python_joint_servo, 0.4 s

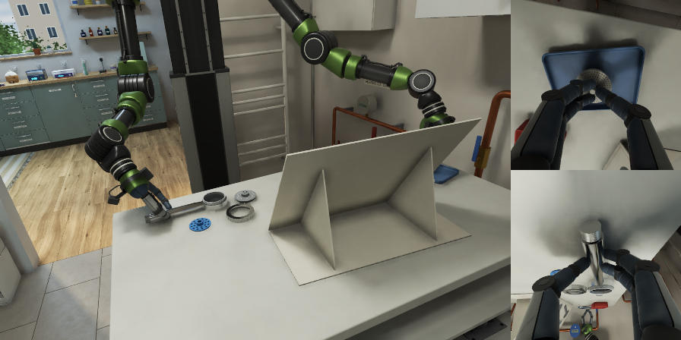R joints 11 6 78 42 -56 155, 541 -185 23, -6 47 -88, -99 -14 0, 16, tips 0 -17 145, 12 17 146, -12 14 145. L joints 43 35 42 27 -46 136, 565 625 40, -2 -1 -100, 98 21 -2, 0, tips 0 8 145, 12 -8 147, -12 -7 146. Torso joints 781. Base. Camera 1327 -82 480, -89 18 -43, 23 97 -8
right.servo_j([0.195, 0.098, 1.368, 0.734, -0.978, 2.714])
right.gripper.move(0.016)
right.move_thumb(0.000, -0.017, 0.145)
right.move_index(0.012, 0.017, 0.146)
right.move_middle(-0.012, 0.014, 0.145)
left.servo_j([0.751, 0.611, 0.741, 0.468, -0.806, 2.366])
left.gripper.move(0.000)
left.move_thumb(0.000, 0.008, 0.145)
left.move_index(0.012, -0.008, 0.147)
left.move_middle(-0.012, -0.007, 0.146)
torso.move(0.781)
base.move(0.000, 0.000, 0.000)

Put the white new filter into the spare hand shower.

right.servo_j([0.194, 0.098, 1.367, 0.732, -0.978, 2.714])
right.gripper.move(0.001)
right.move_thumb(0.000, -0.004, 0.140)
right.move_index(0.012, 0.003, 0.141)
right.move_middle(-0.012, 0.006, 0.142)
left.servo_j([0.688, 0.440, 1.142, 0.408, -1.035, 2.449])
left.move_index(0.012, -0.007, 0.146)
